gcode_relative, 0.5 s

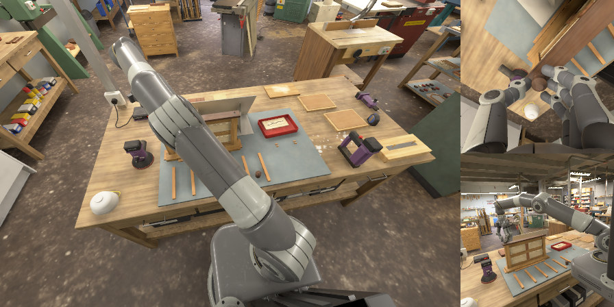R 686 370 300, 0 0 -100, -77 -64 0, 28, tips 0 -22 176, 30 16 177, 0 28 178, -30 18 177. Base. Head -11 53. Camera 13 143 847, 59 -11 -80, -19 -98 0

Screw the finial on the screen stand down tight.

G91 G1 X0.1 Y-0.6 Z-0.2 A0.2 B0.3 C-27.0 S12.4
M100 (thumb) 0.0 1.4 0.0
M100 (middle) 0.0 -1.1 0.0
M100 (ring) 0.0 -0.2 1.1
